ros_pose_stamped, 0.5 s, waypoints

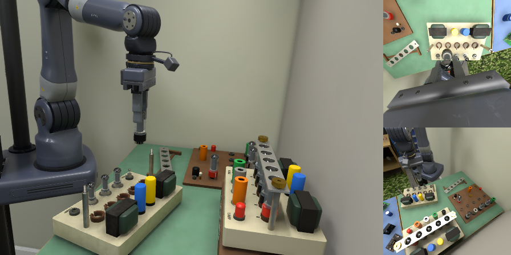R 238 -317 1067, 1 0 -100, -57 -82 -1, 27. Base. Camera 33 -991 1255, 44 85 -29, 89 -44 7
pose: {position: {x: 0.2383, y: -0.3172, z: 1.0670}, orientation: {x: -0.955, y: 0.297, z: -0.002, w: 0.003}}
gripper: {position: 0.0275}
base: {forward: 0.0000, left: 0.0000, turn_left: 0.000}

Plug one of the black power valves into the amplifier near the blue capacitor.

pose: {position: {x: 0.1629, y: -0.3634, z: 1.0083}, orientation: {x: -0.869, y: 0.494, z: -0.001, w: -0.002}}
gripper: {position: 0.0014}
base: {forward: 0.0001, left: 0.0002, turn_left: 0.000}
